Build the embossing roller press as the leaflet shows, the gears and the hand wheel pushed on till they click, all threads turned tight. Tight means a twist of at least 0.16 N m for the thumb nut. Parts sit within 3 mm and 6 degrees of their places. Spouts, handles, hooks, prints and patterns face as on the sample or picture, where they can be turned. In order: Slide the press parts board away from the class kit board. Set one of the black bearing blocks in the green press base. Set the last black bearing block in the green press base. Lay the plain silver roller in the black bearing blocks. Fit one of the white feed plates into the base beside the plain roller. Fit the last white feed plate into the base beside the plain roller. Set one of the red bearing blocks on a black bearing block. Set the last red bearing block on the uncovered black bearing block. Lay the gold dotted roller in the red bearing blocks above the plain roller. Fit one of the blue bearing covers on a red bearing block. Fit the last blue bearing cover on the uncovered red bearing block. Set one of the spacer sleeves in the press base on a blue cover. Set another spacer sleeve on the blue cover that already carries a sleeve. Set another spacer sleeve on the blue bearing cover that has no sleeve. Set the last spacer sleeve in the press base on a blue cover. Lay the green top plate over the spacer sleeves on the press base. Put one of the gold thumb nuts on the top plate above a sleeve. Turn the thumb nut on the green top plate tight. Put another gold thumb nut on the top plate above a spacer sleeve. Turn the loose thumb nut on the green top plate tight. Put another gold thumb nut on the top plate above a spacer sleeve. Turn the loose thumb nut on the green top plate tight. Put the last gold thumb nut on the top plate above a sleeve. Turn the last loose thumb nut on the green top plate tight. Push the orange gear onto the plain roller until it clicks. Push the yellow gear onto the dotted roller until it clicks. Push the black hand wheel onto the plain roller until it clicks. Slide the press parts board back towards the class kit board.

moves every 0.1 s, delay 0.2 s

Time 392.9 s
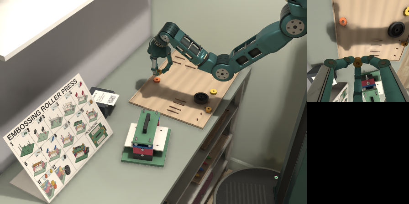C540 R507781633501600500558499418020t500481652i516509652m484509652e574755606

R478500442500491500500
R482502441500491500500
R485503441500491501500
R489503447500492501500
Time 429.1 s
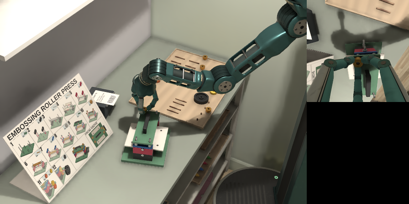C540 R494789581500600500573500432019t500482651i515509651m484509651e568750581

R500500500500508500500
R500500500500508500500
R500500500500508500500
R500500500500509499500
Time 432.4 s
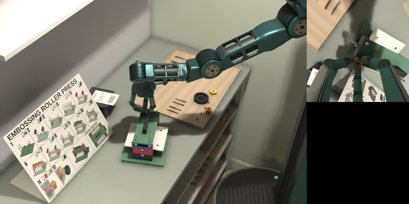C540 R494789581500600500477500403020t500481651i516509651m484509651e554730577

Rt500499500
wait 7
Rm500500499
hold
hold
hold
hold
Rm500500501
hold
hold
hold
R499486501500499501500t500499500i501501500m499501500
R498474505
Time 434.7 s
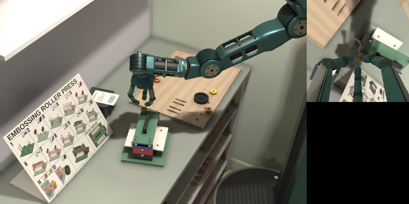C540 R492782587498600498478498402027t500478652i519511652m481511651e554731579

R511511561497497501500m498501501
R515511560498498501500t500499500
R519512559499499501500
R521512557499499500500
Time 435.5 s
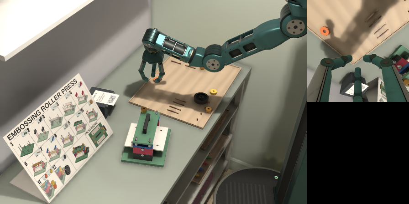C540 R503790637497600492484491402033t500475652i521512652m478512653e564744607

R537511549501499500500
R539511547
R542510545501499500500
R544509543502500500500
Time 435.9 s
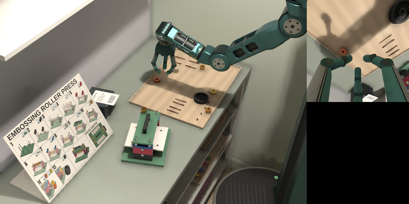C540 R517795659497600492486492401033t500475652i521512652m478512653e573751617

R547509539502500499500
R549509537503500499500
R550508535503499499500
R551508532503499499500
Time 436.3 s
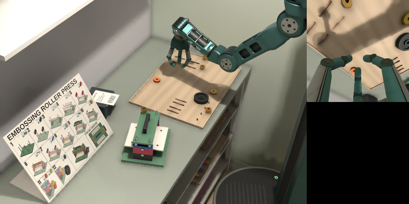C540 R536799677497600494486494401033t500475652i521512652m478512653e584757624

R547507526503500499500
R541506521
R534504515502500498500
R526502511502500498500
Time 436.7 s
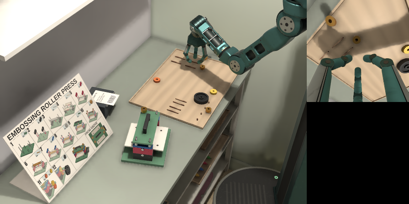C540 R556802690498600498487498401033t500475652i521512652m478512653e596762627

R514501506
R505500502
hold
hold
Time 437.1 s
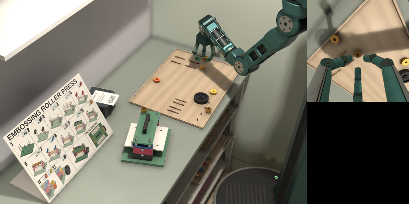C540 R565803694500600500487500401033t500475652i521512652m478512653e601764627

R499514500
R500527500
R500531500
R500526500
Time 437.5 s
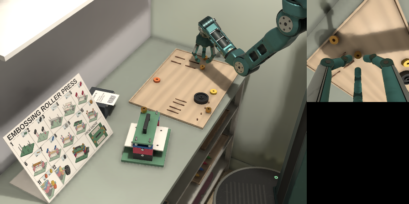C540 R565807694500600500487500401033t500475652i521512652m478512653e602764627

R500515500
R500506500
hold
Rt500502500i498499500m503499500
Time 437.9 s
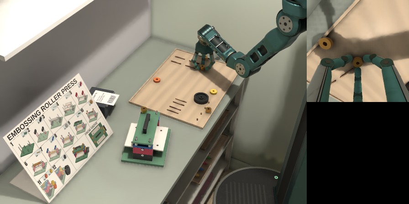C540 R565816694500600499487499401033t500475652i521512652m478512653e603765625

Rt500505500i496498500m504497500
Ri496497500
Rt500505500i496497500m505497500
Rt500505500i496498500m504498500
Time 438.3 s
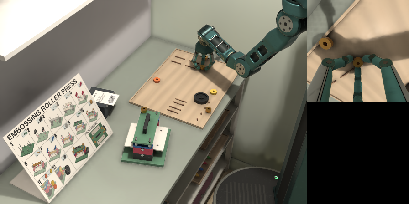C540 R565816694500600500487500401027t500478652i519511653m481511653e603765625

Rt500502499i496498498m504498498
Rt500505498i492496496m507496496
Rt500507496i489494494m511494494
hold
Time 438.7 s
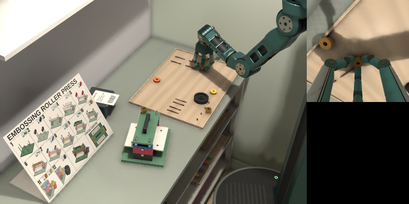C540 R565816694500600500487500401022t500481653i517510653m483510653e603765625

hold
R500499499
R500496500
R500493500
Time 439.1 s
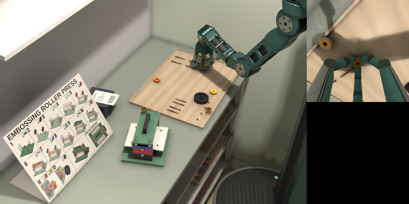C540 R565816694500600500487500401020t500481652i516509652m484509652e603765625

R500490500
R500487500
R500485500
R500486500
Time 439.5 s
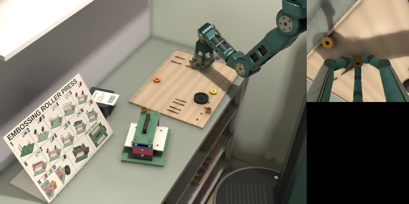C540 R565813694500600500487500401020t500481652i516509652m484509652e603765625

R500491500
hold
hold
hold
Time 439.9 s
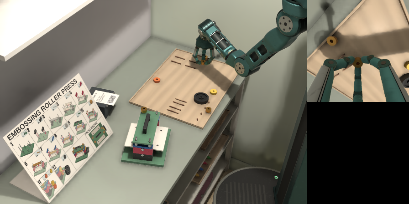C540 R565808694500600500487500401020t500481652i516509652m484509652e602765626

R497486498500499500500
R491474495500497500500
R476472485500491500500
R461479474499486500500
R453484465499482500500
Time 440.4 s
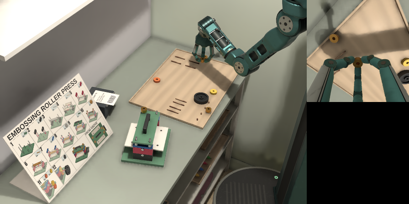C540 R563803694500600500489500401020t500481652i516509652m484509652e601764627

R452487461499480500500
R454489457499479500500
R456490455499480500500
R458490453499480500500
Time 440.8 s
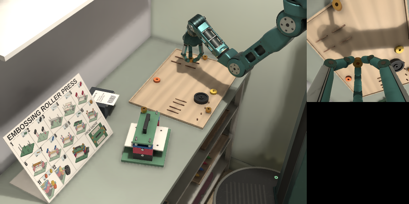C540 R546796680500600499513499401020t500481652i516509652m484509652e594763623

R460491451499479501500
R463492448499479501500
R467492446499480500500
R470492445500480500500
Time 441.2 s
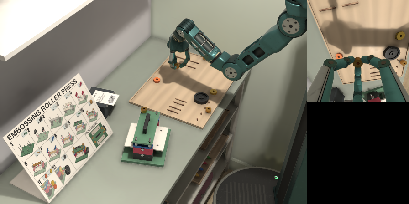C540 R528791660501600498542498409020t500481652i516509652m484509652e587762615

R472492444500479501500
R475493442499479501500
R479493440499479500500
R482493439500479500500
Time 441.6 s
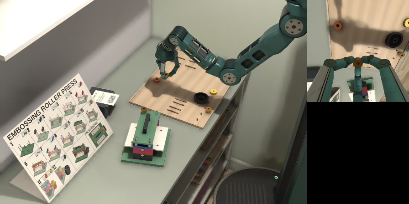C540 R516788636501600499567498426020t500481652i516509652m484509652e583761606

R485493438500479501500
R489493438500479501500
R492494439500480501500
R495494445499482500500
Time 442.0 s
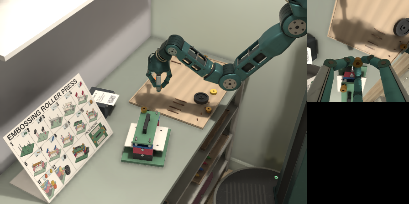C540 R508785611501600499586499449020t500481652i516509652m484509652e580761597

R498495452499484500500
R500496462500487501500
R501497471500490501500
R501498484
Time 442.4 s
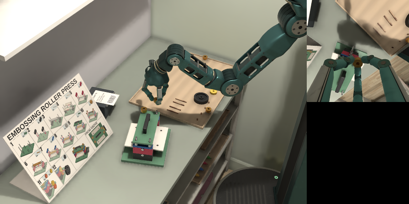C540 R506783590501600500596499472020t500481652i516509652m484509652e579760588

R500499494
R500500500499500500500
hold
R500500501
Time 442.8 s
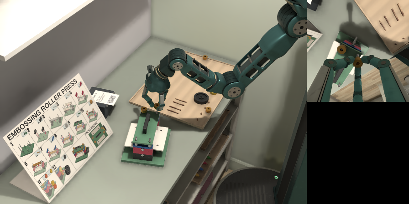C540 R507782579500600500599500483020t500481652i516509652m484509652e579760584

hold
R500502500
R499505500
R499506500500500499500
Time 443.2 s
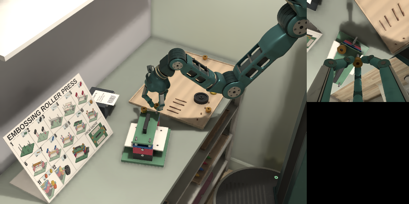C540 R507782579500600499599500483020t500481652i516509652m484509652e579760585

R500506501
R500505500
R500506500
R500506500
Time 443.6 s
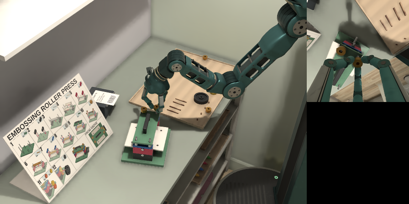C540 R507785579501600499599499483020t500481652i516509652m484509652e580761585

R500506500
R500506500
R500505500
R501504500
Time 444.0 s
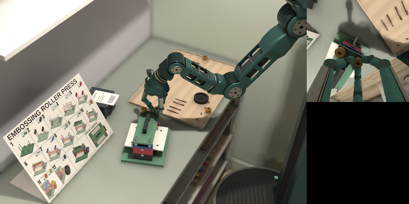C540 R507787579501600499599499483020t500481652i516509652m484509652e581761585

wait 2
Ri492495496m508494496
Rt500503499i496498498m504497498
Rt500499500i501500500m499500500
hold
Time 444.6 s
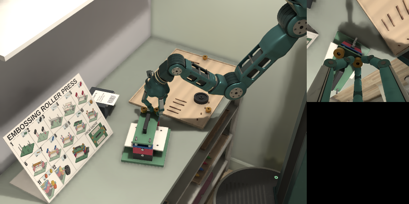C540 R507789579501600499599499483020t500481652i516509652m484509652e581762585

Rt500498500i501501500m499501500
Rt500498500i502501500m498501500
Rt500496500i503502500m497502500
Ri503502500m497502500
Rt500497500i503502500m497502500
hold
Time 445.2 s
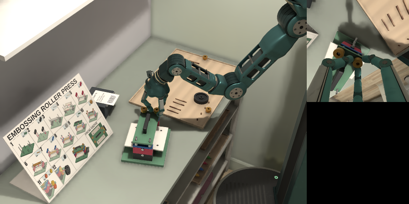C540 R507789579501600499599499483028t500477652i519511652m481511652e581762585

Ri502501500
R500498500
R500496500500500501500
R503495499t500499500
R507497499m499500500
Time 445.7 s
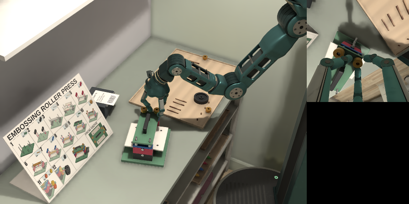C540 R507789579501600499599499483034t500475652i522513652m478512652e581762585

R511498504
R513499511
R518501510t500502500
R521501503
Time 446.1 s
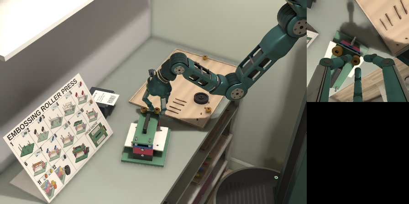C540 R509787580500600499599500483036t500473652i522513652m478513652e583763585

R520501492t500505499
R513500482
R502500477
R491500478
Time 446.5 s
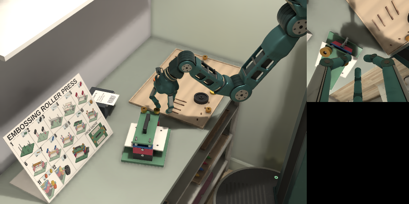C540 R517787582500600499599500483035t500474653i522513652m478513652e589766586

R483500488t500499500
R479500499
R481500509t500497501
R487500518
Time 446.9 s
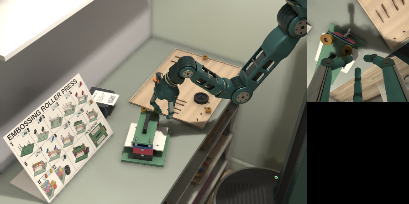C540 R515787574500600500599500483033t500477652i522513652m478513652e587765583

R498501523t500496502
R509502522t500498501
R518501514
R522500503
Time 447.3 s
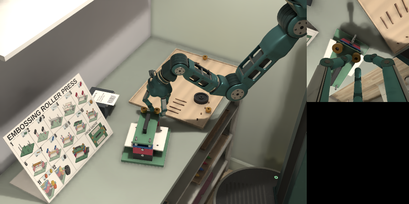C540 R509787579500600499599500484036t500473653i522513652m478513652e583763585

R520500491t500503499
R513500482t500504499
R502500478t500503499
R490500478t500501500
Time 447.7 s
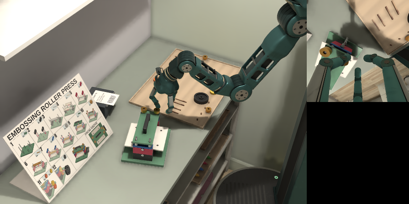C540 R517787582500600500599500483037t500472653i522513652m478513652e589766586

R483501487
R479500497t500498501
R481500509t500497501
R487500518t500496501
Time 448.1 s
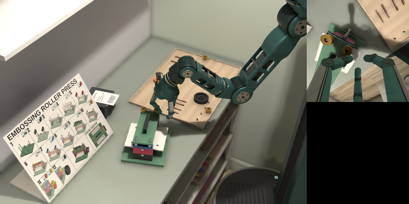C540 R515787574500600500599500483033t500477652i522513652m478513652e587765583

R493501518t500496501
Rt500498500
hold
hold
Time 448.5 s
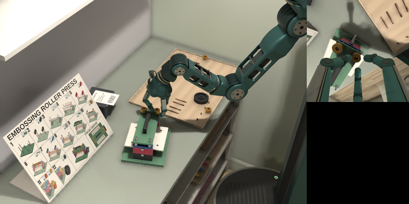C540 R509787578500600499599500484036t500473653i522513652m478513652e583762584

Rt500501500
Rt500502500
R502500502
R508500509
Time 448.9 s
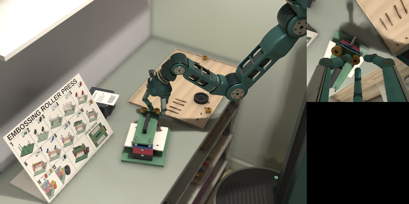C540 R509787579500600499599500483036t500472653i522513652m478513652e583763585

R514500513t500503499
R520500507
R521500497t500505498
R517500486
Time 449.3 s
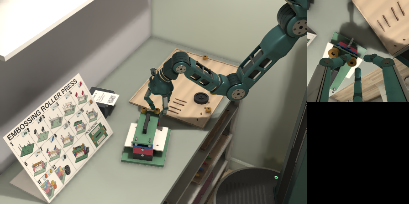C540 R510787581500600500599500483037t500471653i522513652m478513652e585764586

R508500479t500503499
R496500478
R487500484t500499500
R481500493t500498501
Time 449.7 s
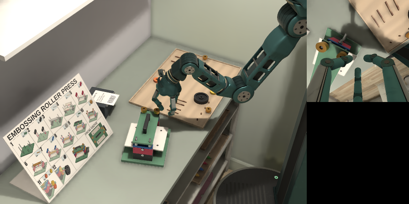C540 R518787580500600499599500483034t500476652i522513652m478513652e589766585

R479500503
R484500514t500496502
R491500521t500495502
R503501523
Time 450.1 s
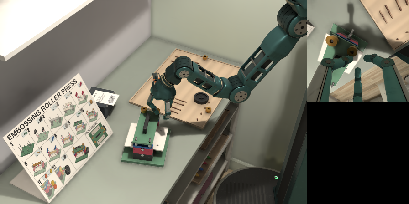C540 R512787574500600499599500484033t500477651i522513652m478513652e584763583

R514502519
R521501509
R521500498t500503499
R516500486t500504499
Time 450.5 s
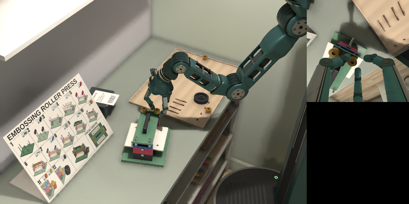C540 R510787581500600499599500483037t500471654i522513652m478513652e585764586

R508500479t500504499
R495500477t500502499
R486500482
R480500492t500499500
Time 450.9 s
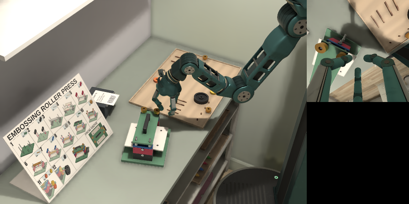C540 R518788579500600499599500483034t500475652i522513652m478513652e590767585

R479500503t500496501
R484500514
R490500519t500496502
R496501515
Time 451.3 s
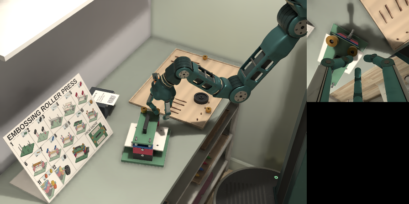C540 R511788574500600499599500483033t500477651i522513652m478513652e584763583

Rt500499501
hold
R501500499
Rt500501500
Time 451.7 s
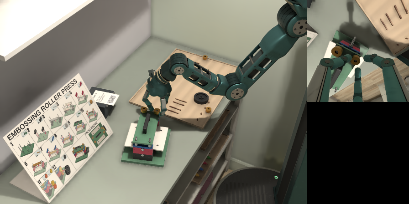C540 R508788579500600499599500483036t500473653i522513652m478513652e583763585

Rm501500500
R498502500t500504498i498499499m502499499
R494505500t500509497i493496497m508496497
R494505500500496500500t500512496i488493495m512493495
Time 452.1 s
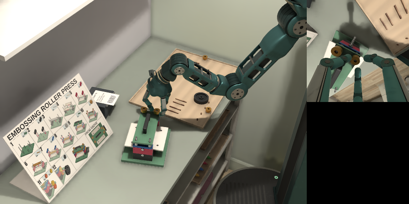C540 R509788579500600499599500483036t500472653i522513652m478513652e583763585

R497503500500491500500t500512495i486492493m514492493
R499501500500492500500i490494495
R500500500500498500500t500509496i488493495m511494495
R500500500500517500500
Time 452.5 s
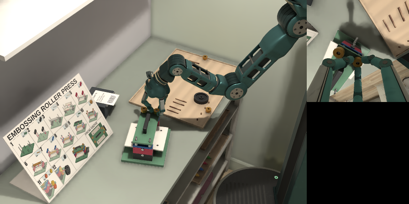C540 R507789579500600500599500489021t500480651i516509650m484509650e582762585

R500500500500539500500i489494495
R500500500500552500500
R499501500501555500500t500509497i490494495m510494495
R499500500501541500500t500504499i496497498m505497498
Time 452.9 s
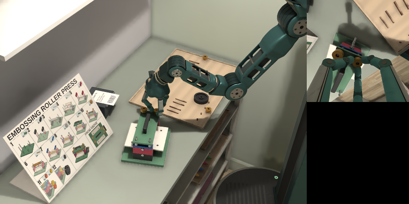C540 R507789579500600499594500467020t500481651i515509650m485509650e581762584

R500500500500520500500t500499500i500500501m499500500
R500501501500489500500i499500500
R500501501500461500500t500498501i503502502m497502502
R500501500500445500500t500503500i497498499m504498500
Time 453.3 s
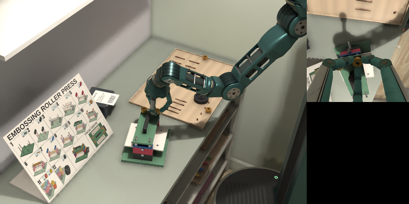C540 R507789579500600500561500421022t500480651i516509650m484509650e577758579

R500500500500442500500t500508497i490494495m510494495
R499499501500459501500t500512495i486492493m514492493
hold
R500499500500513500500t500511496m513493494
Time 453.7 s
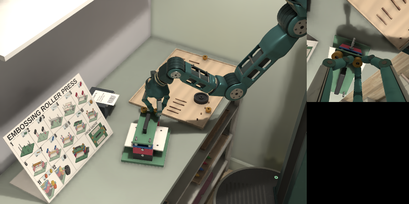C540 R507790579501600500594499466023t500479652i517510651m484509651e582762584

R500499500500539500500i487492494
R500499500500553500500
R500499500500556500500t500510496i488493494m511493494
R500499500500541500500t500504498i495497497m505497497
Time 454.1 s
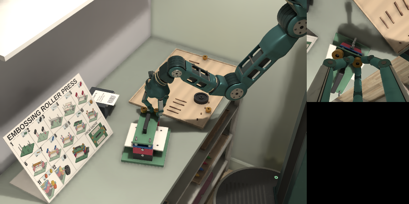C540 R507790579500600500595500467020t500481651i516509651m485509651e581762584

R500499500501519500500t500499500i500500499m500500499
R500500500500489500500i501501500m499500500
R500500500500461500500t500499500i502501501m498501501
R501500501500446500500t500505498i495497498m504498498
